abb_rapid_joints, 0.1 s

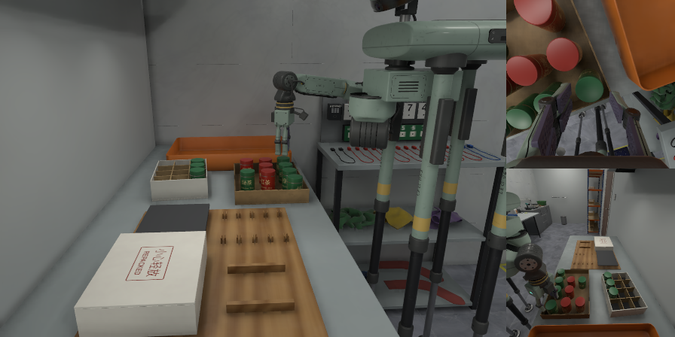R joints 114 99 -70 132 -70 99 -135, 454 -240 108, -1 0 -100, -40 -91 0, 57. Torso joints 585. Base. Camera 620 1063 440, -4 -95 -30, -100 4 -1
MoveAbsJ [113.9,98.9,-70.4,132.1,-69.8,98.5,-135.0], vmax, fine, tool0;
g_MoveTo 57.1;
Set_torso [584.9];
Set_base [0.0,0.0,0.0];

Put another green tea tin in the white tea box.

MoveAbsJ [113.5,97.4,-72.7,132.8,-72.4,97.7,-136.6], vmax, fine, tool0;
